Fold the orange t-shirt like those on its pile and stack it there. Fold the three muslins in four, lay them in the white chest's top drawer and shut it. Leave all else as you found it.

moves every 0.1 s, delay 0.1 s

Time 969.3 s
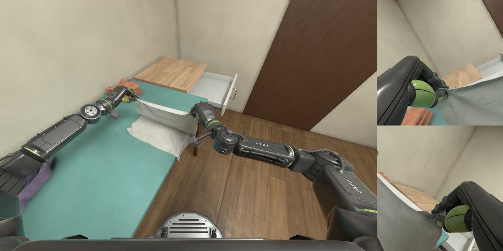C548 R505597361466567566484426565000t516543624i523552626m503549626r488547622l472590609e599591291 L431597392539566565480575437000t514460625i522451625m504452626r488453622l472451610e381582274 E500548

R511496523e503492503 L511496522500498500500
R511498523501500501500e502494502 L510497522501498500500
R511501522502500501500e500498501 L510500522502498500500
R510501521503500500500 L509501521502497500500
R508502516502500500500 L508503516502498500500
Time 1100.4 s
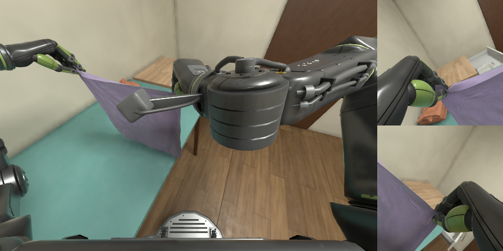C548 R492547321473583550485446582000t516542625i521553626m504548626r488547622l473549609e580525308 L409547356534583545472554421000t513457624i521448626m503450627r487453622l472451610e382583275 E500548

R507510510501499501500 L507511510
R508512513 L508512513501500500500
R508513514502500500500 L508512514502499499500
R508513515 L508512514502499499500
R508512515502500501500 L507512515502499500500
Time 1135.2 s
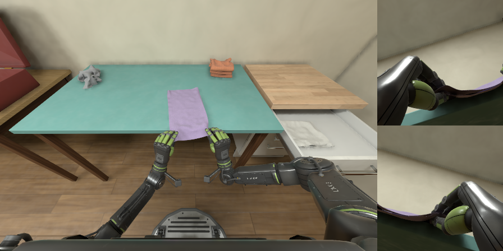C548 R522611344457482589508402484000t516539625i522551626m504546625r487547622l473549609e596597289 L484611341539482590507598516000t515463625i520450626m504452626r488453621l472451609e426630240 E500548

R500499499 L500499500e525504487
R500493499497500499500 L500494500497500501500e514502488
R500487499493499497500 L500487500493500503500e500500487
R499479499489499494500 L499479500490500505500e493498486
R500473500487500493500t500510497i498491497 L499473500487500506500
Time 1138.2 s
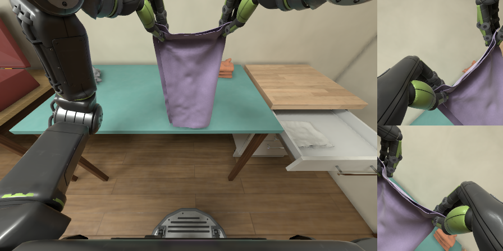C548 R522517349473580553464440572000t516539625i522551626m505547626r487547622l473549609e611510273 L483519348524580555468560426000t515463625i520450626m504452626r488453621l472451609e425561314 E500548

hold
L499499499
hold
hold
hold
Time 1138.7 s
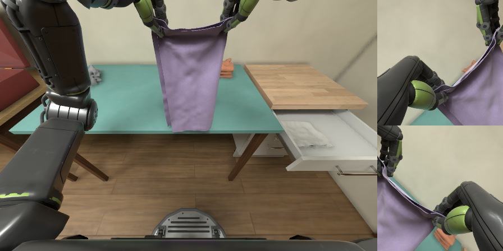C548 R522515348474581553464441573000t516539625i522551626m505547626r487547622l473549609e610508272 L483517348523581554468559426000t515463625i520450626m504452626r488453621l472451609e424557314 E500548

R500498498
hold
hold
hold
Rt500512496i498490496m500497498
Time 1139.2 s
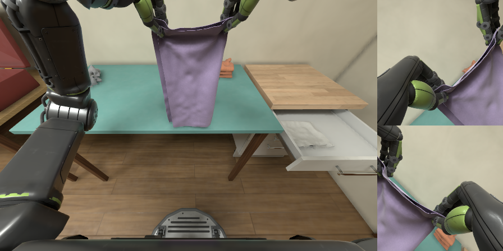C548 R522515348474581553464441573000t516539625i522551626m505547626r487547622l473549609e610508272 L483517348523581554468559426000t515463625i520450626m504452626r488453621l472451609e424557314 E500548

Rt500513495
Rt500515495i498489496m500496498
Rt500516494i499487495 B500498500
Rt501518493m500495497 B500494500
Ri499486494 B500488500
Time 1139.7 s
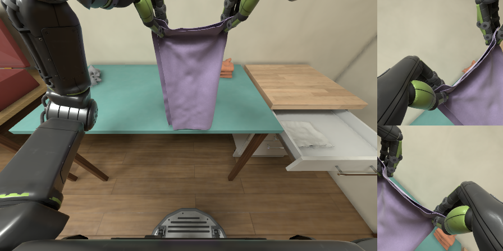C548 R522515348474581553464441573000t516539625i522551626m504547625r487547622l473549609e610508272 L484517348523581554468559426000t515463625i520450626m504452626r488453621l472451609e424557314 E500548

B500483500
Rm501496498 B500478500
Rt500516494i496488495 B499473500
Rt499511496i496490496m501498499 B499469500
R501499498t499508497i497491497m500499499 B500464500
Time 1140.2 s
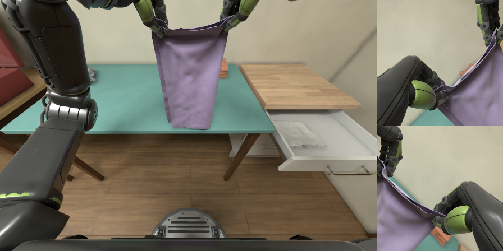C548 R522515348474581553464441573000t517540625i522552626m504546625r487547622l473549609e609508272 L483517348523581554468559426000t515463625i520450626m504452626r488453621l472451609e423557314 E500548

Rt499510496i499490496m500498499 B500459500
Rt500512496i499489496 B499456500
Rt499509498i498491497m500499500 B499452500
Ri498491497 B499448500
Rt499509497 B499445500
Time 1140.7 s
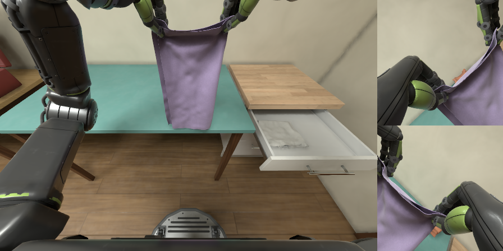C548 R522515348474581553464441573000t517539625i522551626m504546625r487547622l473549609e608508272 L483517348523581554468559426000t515463625i520450626m504452626r488453621l472451609e421557314 E500548

B500442500
L501499499 B500440500
B499438500
B499435500
B499434500
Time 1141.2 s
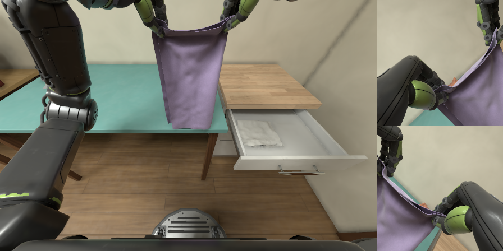C548 R522515348474581552464441573000t517539625i522551626m504545625r487547622l473549609e607508272 L484517348523581554468559426000t515463625i520450626m504452626r488453621l472451609e421557314 E500548

B499433500
B499432500
B499432500
B499432500
B499433500
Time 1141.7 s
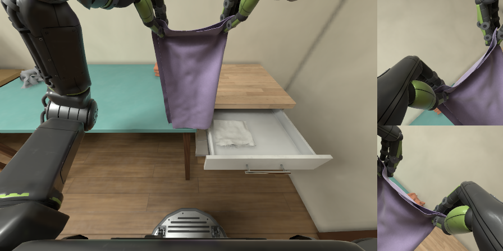C548 R522515348474581553464441573000t517539625i522551626m504545625r487547622l473549609e606508272 L484517348523581554468559426000t515463625i520450626m504452626r488453621l472451609e420557314 E500548

B499434500
B499435500
B499437500
B500439500
B500442499
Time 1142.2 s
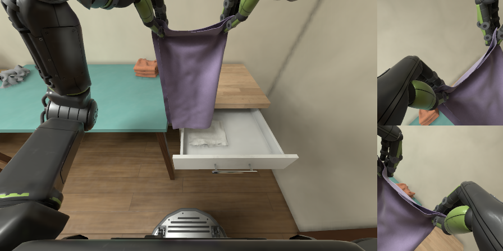C548 R522515348474581553464441573000t517539625i522551626m504545625r487547622l473549609e606508272 L483517348523581554467559426000t515463625i520450626m504452626r488453621l472451609e420557314 E500548

B499444500
B499448500
B499451500
B499455500
B500459500
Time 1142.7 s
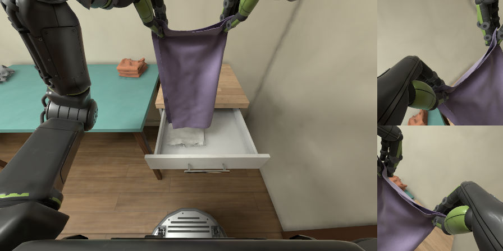C548 R521515348474581553464441573000t517539625i522551626m504545625r487547622l473549609e607508272 L483517348523581554467559426000t515463625i520450626m504452626r488453621l472451609e421557314 E500548

B500463500
B500467500
B499472500
B499477500
B500482500
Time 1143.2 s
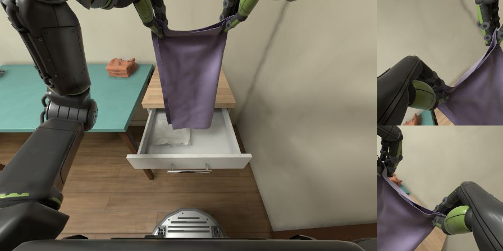C548 R521515348473581552464441573000t517539625i522551626m504545625r487547622l473549609e608508272 L483517348523581554467559426000t515463625i520450626m504452626r488453621l472451609e422557314 E500548

B500487500
B500493500
hold
hold
hold
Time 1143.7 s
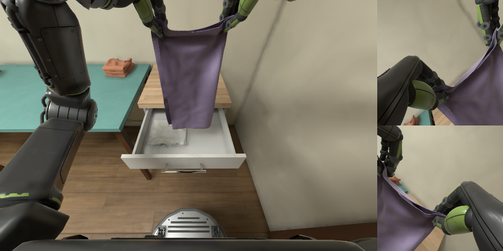C548 R521515348474581553464441573000t517539625i522551626m504545625r487547622l473549609e609508272 L483517348523581554468559426000t515463625i520450626m504452626r488453621l472451609e423557314 E500548

hold
hold
hold
hold
hold
hold
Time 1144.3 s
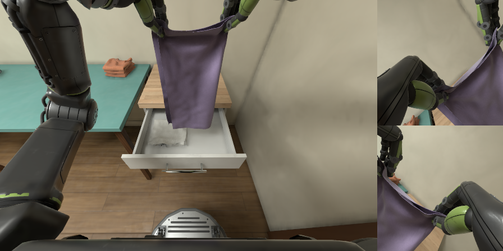C548 R522515348474581553464441573000t517539625i522551626m504545625r487547622l473549609e610508272 L484517348523581554468559426000t515463625i520450626m504452626r488453621l472451609e424557314 E500548

hold
hold
hold
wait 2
R503503498500501500500 L503503498500501500500
R507508497500503500500 L507508497500502500500
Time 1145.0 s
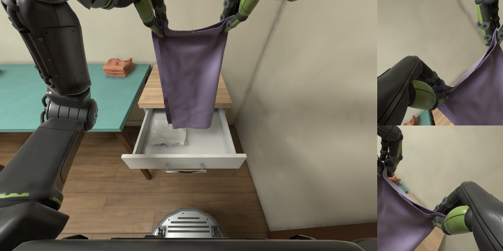C548 R522515348474581553464441573000t517539625i522551626m504545625r487547622l473549609e610508272 L484517348523581554467559426000t515463625i520450626m504452626r488453621l472451609e424557314 E500548

R512513496500504500500 L512513497500503500500
R515516495500504500500 L514516496500503500500
R515517495500504500500 L515518496500503500500
R515518495500504499500 L515518495500503500500
R514518495500504499500 L513518495
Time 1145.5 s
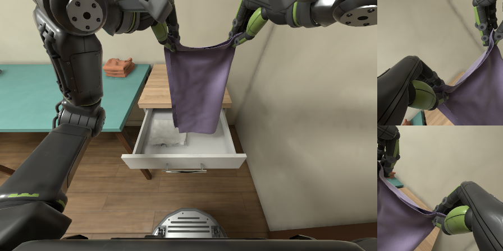C548 R529524346477581554470441575000t517539625i522551626m504545625r487547622l473549609e615513270 L491526346526581553463559428000t515463625i520450626m504452626r488453621l472451609e426563314 E500548

R513518494 L513518494500501500500
R514518494e512513490 L514518494
R515518493 L514518494500501500500
R515517492 L514518493
R514519492 L514519492e501508498
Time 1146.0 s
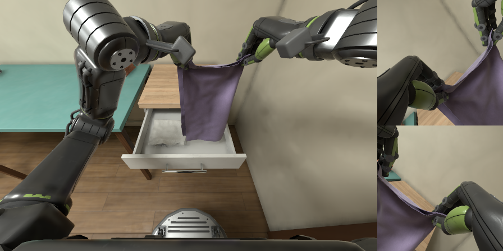C548 R537535343479581555472441576000t517539625i522551626m504545625r487547622l473549609e621521265 L499537344527581552462559429000t515463625i520450626m504452626r488453621l472451609e429571314 E500548

R512519493 L513518492e494503499
R510519494 L509519493e495506498
R506520495 L505521495
R503520496500501500500 L502521496
R501517497 L500517497
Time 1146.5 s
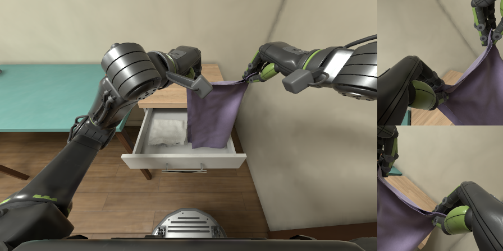C548 R543545341479581555472441576000t517539625i522551626m504545625r487547622l473549609e627531260 L505547341527581552462559428000t515463625i520450626m504452626r488453621l472451609e428575312 E500548

R500512498 L499512498
L499506499
R499501499
hold
hold
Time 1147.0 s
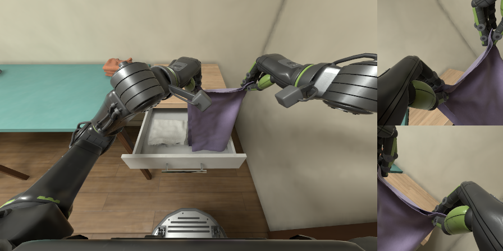C548 R544551340480581555473441576000t517539625i522551626m504545625r487547622l473549609e628534260 L505553340527581552462559428000t515463625i520450626m504452626r488453621l472451609e427580310 E500548

hold
R499498499
hold
hold
hold
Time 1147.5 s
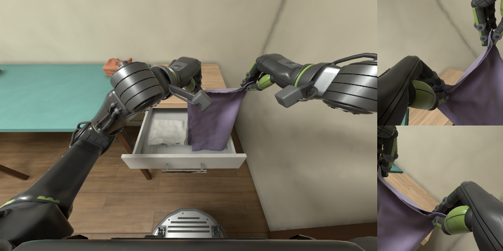C548 R544551340480581555472441576000t517539625i522551626m504545625r487547622l473549609e628534260 L505553340527581552462559428000t515463625i520450626m504452626r488453621l472451609e427580310 E500548

hold
hold
hold
R499502503 L499502503
R499506507 L499506507
R499509512500499499500 L498509512
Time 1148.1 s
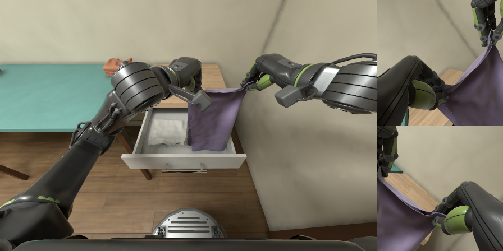C548 R544551341480581555472441576000t517539625i522551626m504545625r487547622l473549609e628534260 L506553341527581552462559428000t515463625i520450626m504452626r488453621l472451609e427580310 E500548

R499510516 L498510515
R499510517e496498510 L499511517
R499510517t499511496i498490496m501498499e497497509 L499511517
R500509517t500513496i498489496e496499510 L498509517
R499509517499500500500t499509497i499491497m501499499e495500512 L498508518500500500500
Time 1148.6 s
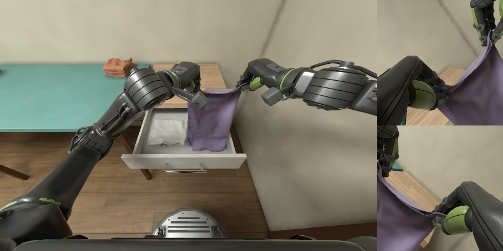C548 R543557350480581555471442576000t517539625i522551626m504545625r487547622l473549609e626533265 L506559350527581552462558428000t515463625i520450626m504452626r488453621l472451609e424585308 E500548

R499508517t499511496i499490496m500498499e494498512 L498508518499500500500
R499508518t500512496i498489496 L499509517
R499509517t499511496i498491497 L499510516
R499510516t500513496i498490497 L499511516
R500510516t500511496i499491497 L498511515
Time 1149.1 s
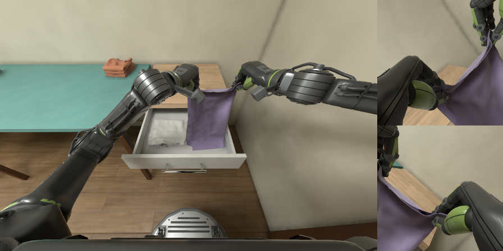C548 R543563360480582554471443577000t516539625i521551626m504545625r487547622l473549609e623533272 L506565360527582551462557428000t515463625i520450626m504452626r488453621l472451609e423587306 E500548

R499511516 L498511514
R499512515500500499500t500512496i499490496 L499512515
R499512515t500513496i498489496 L499513515
R500512515t500515494i498488495m501497498 L499513514500500500500
R500513514499501500500t499510497i498491497m500498499 L499513514499500501500
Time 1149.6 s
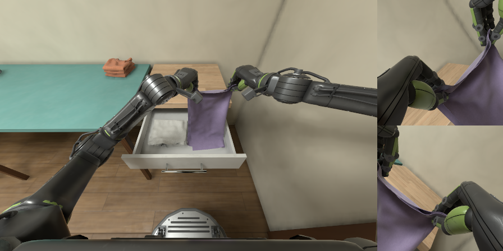C548 R543570369480582554471443577000t517539625i522551626m504546625r487547622l473549609e620536278 L506572369527582551462557428000t515463625i520450626m504452626r488453621l472451609e423590304 E500548

R499514514 L499514514
R499514514t499509497m500498499 L498514513
R499513513e493504511 L498514513
R500513513499500499500t500512496i499489496 L499514514499500500500
R500514513t500513495m501497499 L499514513
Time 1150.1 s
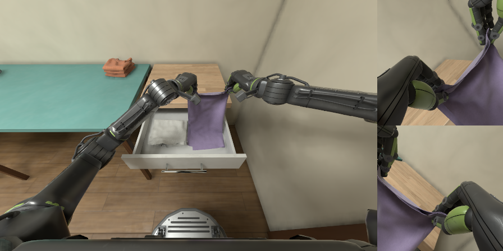C548 R543578378481583553471444578000t516539625i522552626m504546625r487547622l473549609e617539284 L506580377526583550461556427000t515463625i520450626m504452626r488453621l472451609e424592303 E500548

R500515513t500515494i498488495 L498515513
R499515513500500500500t500517494i497487495m500496498 L499515512
R499515512t500519493 L499515512500500501500
R499515512500500500500 L499515512
R500515512499500500500 L499515512499500500500e502500501
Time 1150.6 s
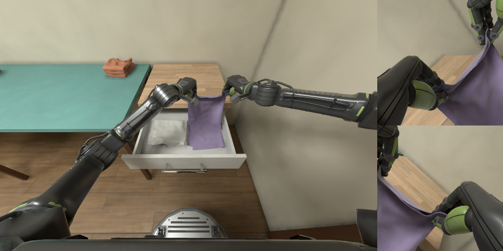C548 R543587385481584551471445578000t516539625i521551626m503545625r487547622l473549609e613543290 L506589385526584548461555426000t515463625i520450626m504452626r488453621l472451609e426594303 E500548

R500515512i499486495 L498516511e502500501
R499515511499500499500 L498515511e503501501
R500515511 L499516511
R500516510 L498516510499500501500
R500517509 L498517509
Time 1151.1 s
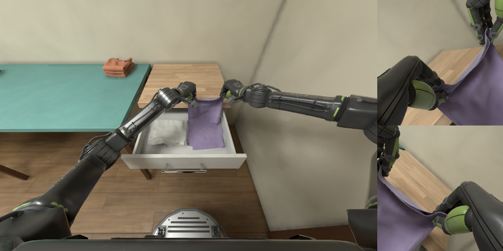C548 R543596392482585550470447579000t516540625i520552626m503545625r487547622l473549609e609548295 L506598392526584548461554426000t515463625i520449626m504452626r488453621l472451609e428594303 E500548

R500517508 L499517508
R500513505 L499514505
R500508503 L498509503
R500503501 L498503501
hold
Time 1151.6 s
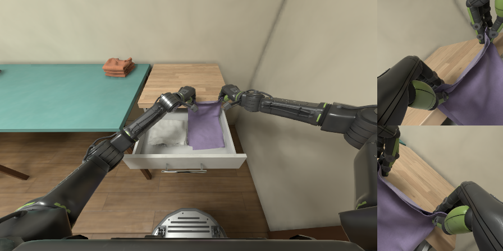C548 R543605396482585550470447579000t516540625i520552626m503545625r487547622l473549609e606555297 L506607396525585547460553425000t515463625i521449626m504452626r488453621l472451609e430596303 E500548

hold
hold
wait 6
R500498495500503500500 L498499496
R499498491500505500500 L498499492
R499498486500505500500t501515494i500487495m501497498e504497497 L498499487500499500500
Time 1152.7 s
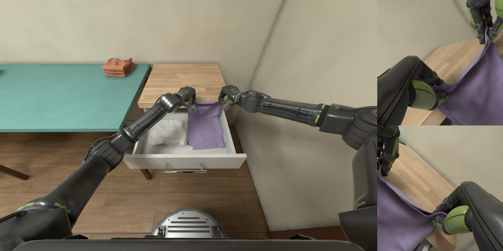C548 R543605396482585550472447580000t516540625i520552626m503545625r487547622l473549609e606556297 L506607395525585547460553425000t515463625i521449626m504452626r488453621l472451609e430596302 E500548

R500498483499504500500t501517493i500486494e505497495 L498499484
R500499482499502499500t501518493e507499494 L498499483
R499500483499501499500 L499499483499500501500
R499505482498500499500 L498505482e494506494
R499500483 L498500484
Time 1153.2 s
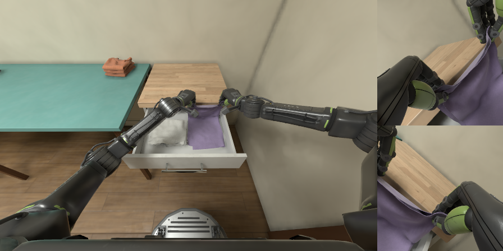C548 R543605388486586550476448582000t516540624i521552626m503546625r487547622l473549609e610554294 L505607388524585546461552424000t515463625i521449626m504452626r488453621l472451609e427600299 E500548

R499504483 L498504484499500500500
R500507483499500500500 L499506484
R499507484499500500500 L499505485499500501500
R499507485499500499500 L499507485
R499507485499500499500 L498507485
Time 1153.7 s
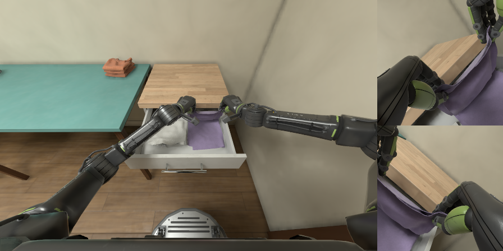C548 R543609379486586548476449583000t516540624i521552626m503546625r487547622l473549609e613557290 L505611379523586545461551423000t515463625i521449626m504452626r488453621l472451609e424604295 E500548

R499508485 L498508486499501500500
R499509485499500500500 L498508486
R499509485 L499509486499500501500
R499509485 L498510486
R499509486499500499500 L498510486
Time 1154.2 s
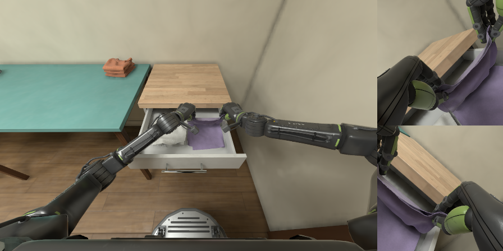C548 R543614371486587547476451584000t516540624i521552626m503546625r487547622l473549609e616560287 L505616372523587544460549423000t515463625i521449626m504452626r488453621l472451609e422608290 E500548

R499510486 L499510487499500500500
R499511487e501503498 L499510487
R499511487499500500500e502503497 L499510487499500500500
R499510487 L499510486499500501500
R499510487 L499510486
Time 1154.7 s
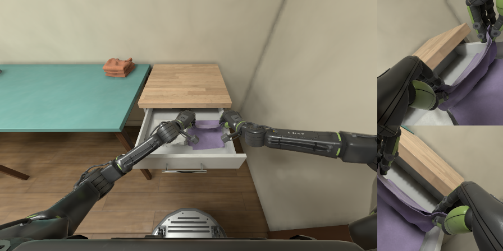C548 R542620365487588546476452584000t516540624i521552626m503546625r487547622l473549609e617563285 L505622366522588543460548422000t515463625i521449626m504452626r488453621l472451609e421612285 E500548

R499510486499500499500 L498511487
R499509486t501515494i499487495 L498510487
R499508487t500510496i500489496m501498499 L498509487
R499506490t500512496i499488496 L499507489
R499503493t500514495i499488495m501497499 L499505492e496501497
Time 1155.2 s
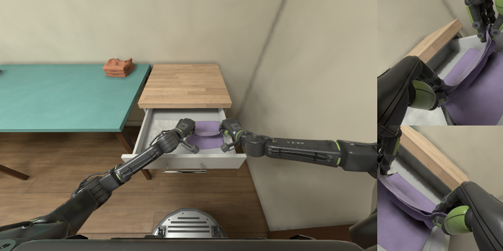C548 R542626357487588545475453585000t516540624i521552626m503546625r487547622l473549609e618567283 L504629358522588542460547422000t515463625i521449626m504452626r488453621l472451609e420616279 E500548

R499501496t499512496i498489496 Le496499500
Rt499509497i499491496m500498499
hold
hold
hold
